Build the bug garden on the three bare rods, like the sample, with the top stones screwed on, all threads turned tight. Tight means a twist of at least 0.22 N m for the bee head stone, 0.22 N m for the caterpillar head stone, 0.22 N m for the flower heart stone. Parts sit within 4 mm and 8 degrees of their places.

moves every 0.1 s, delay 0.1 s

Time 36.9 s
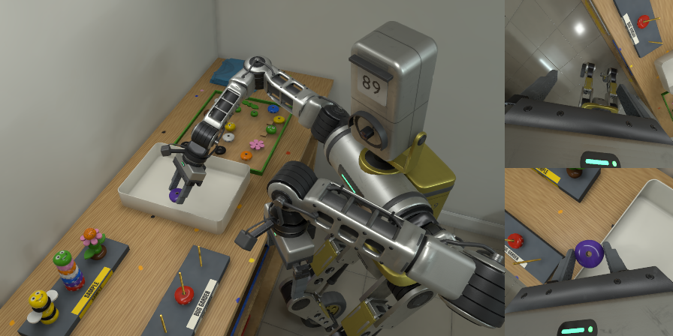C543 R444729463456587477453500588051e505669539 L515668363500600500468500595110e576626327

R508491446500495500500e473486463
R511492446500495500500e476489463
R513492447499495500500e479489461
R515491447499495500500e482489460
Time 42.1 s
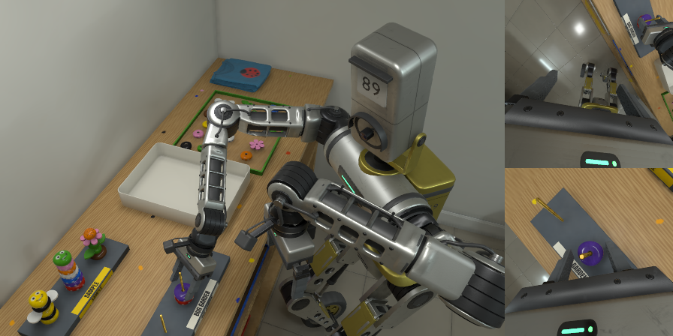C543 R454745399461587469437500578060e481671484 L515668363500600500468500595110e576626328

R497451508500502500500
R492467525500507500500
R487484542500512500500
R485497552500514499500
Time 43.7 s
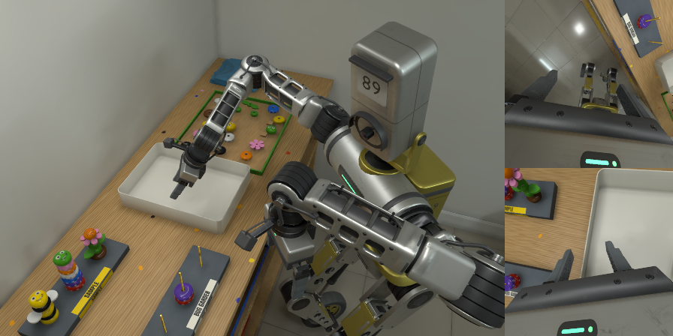C543 R442731477450586501502501600060e505667538 L515668363500600500468500595110e576626327

R508505555501514500500
R509506555500514500500
R510506555500514500500
R512505555501513500500
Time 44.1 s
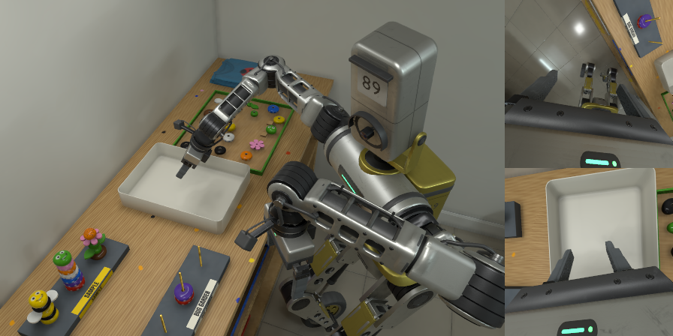C543 R446733502451587511524501597060e519675549 L515668363500600500468500595110e576626327

R514505554501513500500
R516506553500514500500
R518506553500514500500
R520505553500514500500
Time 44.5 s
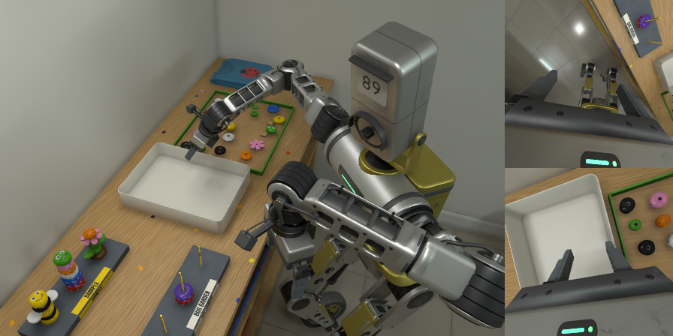C543 R452736525455587521543500590060e535682556 L515668363500600500468500595110e576626327

R521505551500514500500
R522506551501513500500e533514502
R524506550501513500500e531514500
R526506549500514499500e529511499
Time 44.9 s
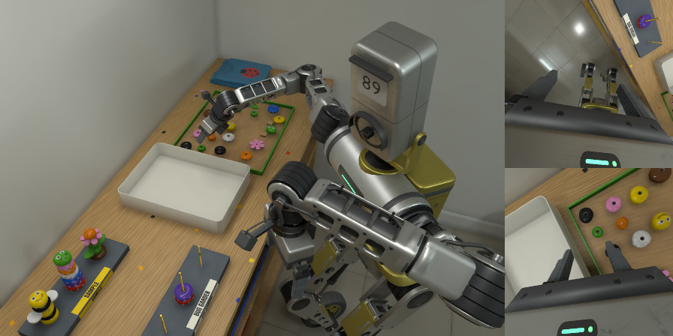C543 R461738548460586530561500580060e550688558 L515668363500600500468500595110e576626327

R527505549500514500500e528508498
R529505547500514500500e527507497
R531506546501514500500e525507496
R532505545501514500500e523507495
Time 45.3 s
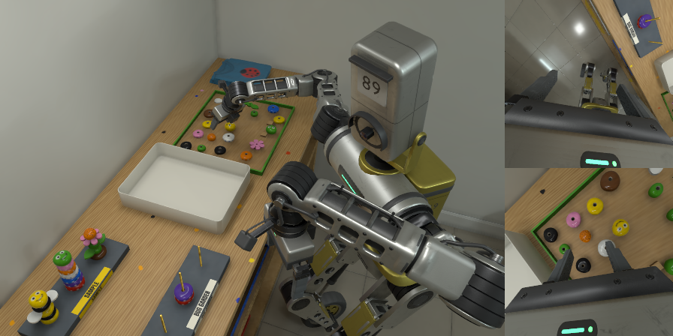C543 R473741570467587537576501565060e563692557 L515668363500600500468500595110e576626327

R534506545500514500500e521505495
R535506544500514500500e519503495
R536506542500514500500e517503495
R537505540500514500500e516503495
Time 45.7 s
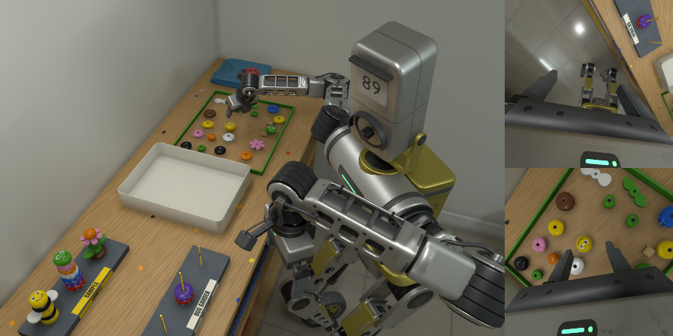C543 R488743590476587544588500547060e572694555 L515668363500600500468500595110e576626327

R539505539501514500500e515503495
R541506538501514499500e513503495
R542507537500515500500e512502495
R542508535500515500500e509502496
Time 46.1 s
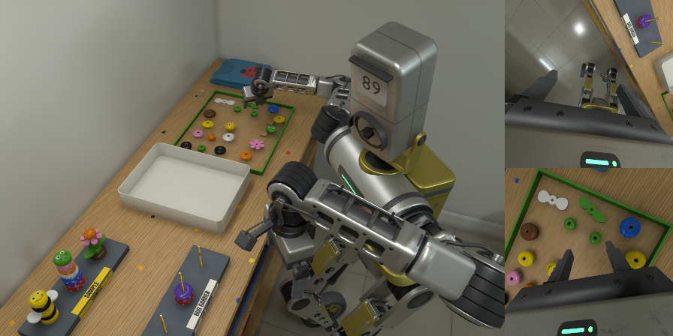C543 R505746607486587548596500528060e579696553 L515668363500600500468500595110e576626327

R541509533500514500500e508502496
R531513524501510500500e505504497
R519518514501506500500e501506498
R508515506500503500500e499505499
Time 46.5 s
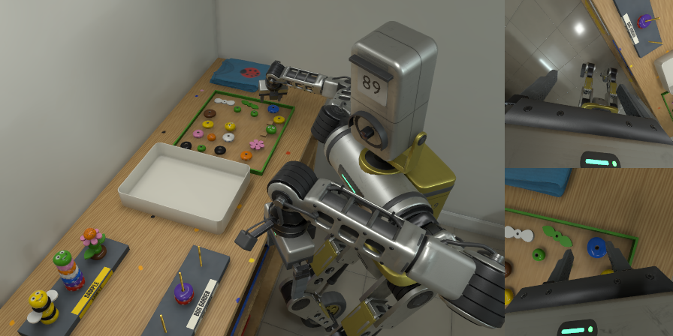C543 R522750621496587550600500508060e582697551 L515668363500600500468500595110e576626327

R502509502e498503500
R499504500
hold
hold
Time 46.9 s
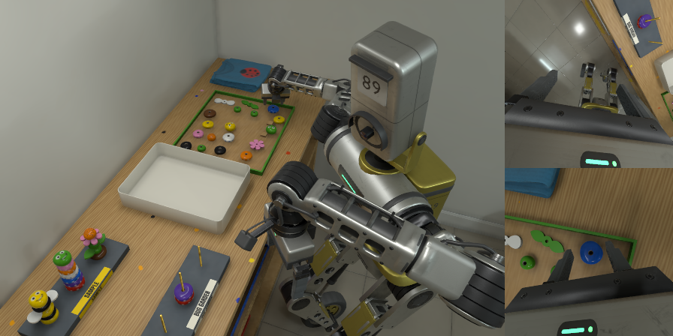C543 R524755623497587550600500505060e582699551 L515668363500600500468500595110e576626327

R500500499
hold
hold
R500505501
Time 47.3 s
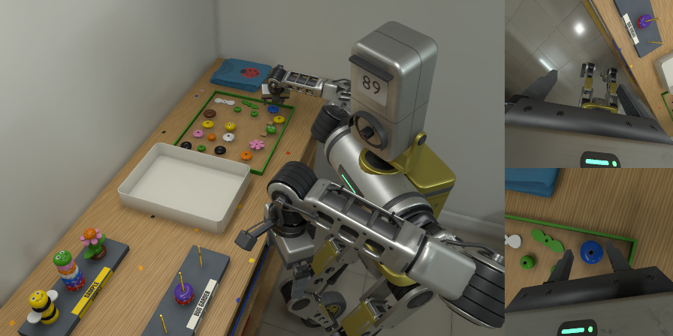C543 R524755622497587550600500505060e582699551 L515668363500600500468500595110e576626327

R501509501
R500513500
R500514500
R500511500
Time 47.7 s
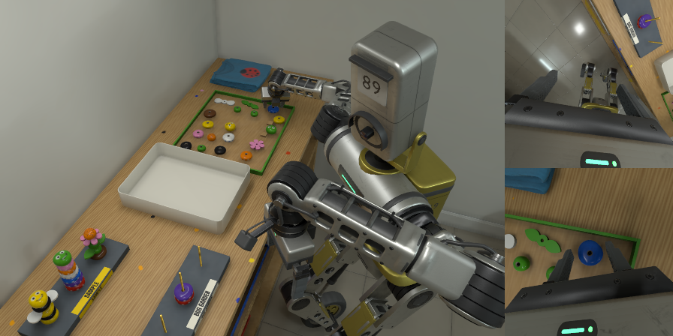C543 R524759623497587550600500505060e582700551 L515668363500600500468500595110e576626327

R500507500
R500504500
hold
hold
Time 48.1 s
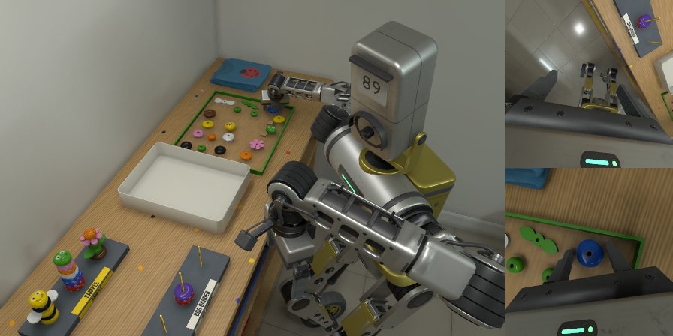C543 R524762623497587550600500506060e581701551 L515668363500600500468500595110e576626327

R500500500500500500492
hold
hold
R500499500500500500492
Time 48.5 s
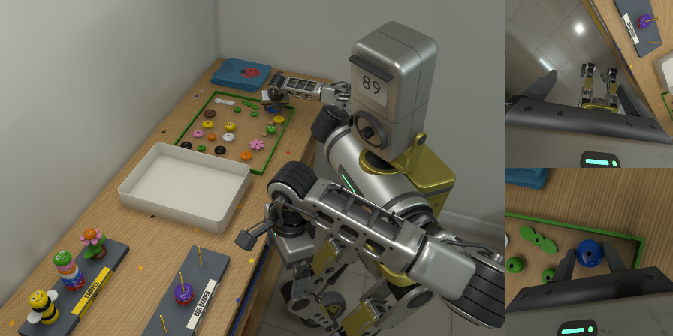C543 R524762623497587550600500506052e581701551 L515668363500600500468500595110e576626327

hold
R500500500500500500492
hold
hold
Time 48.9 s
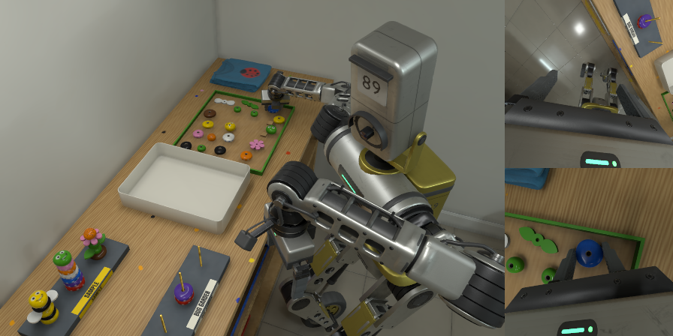C543 R524762623497587550600500505048e581701551 L515668363500600500468500595110e576626327

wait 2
R500492500
R498485498
R487480490500495500500e502496501
R474479480500490500500e501496501
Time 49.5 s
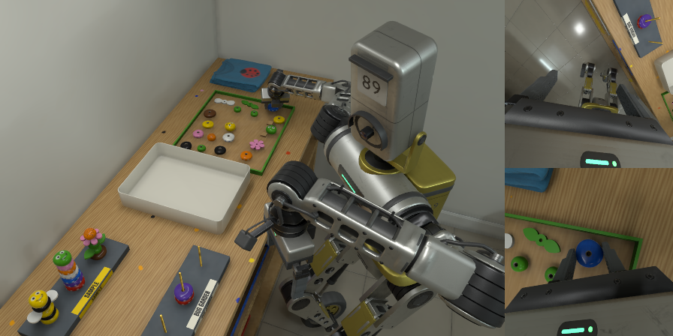C543 R524759622497587550600500506048e581699551 L515668363500600500468500595110e576626327

R464483473500486500500e496495503
R458488469500483500500e492496504
R457491466500483500500e490496505
R458492464500483500500e489497505
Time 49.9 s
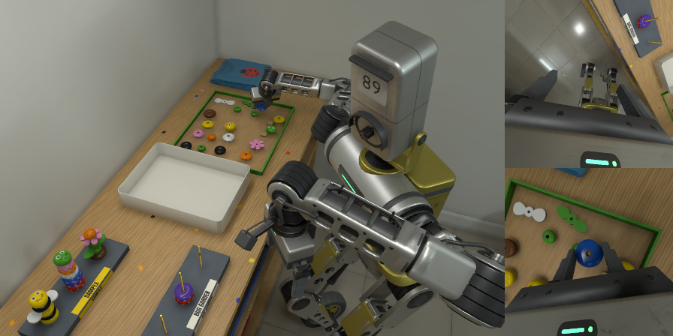C543 R509752611487587548597500525048e580698552 L515668363500600500468500595110e576626327

R460492462500483500500e488497505
R460492461500483500500e486497505
R462493460500483500500e485497505
R464493459499483500500e484496505
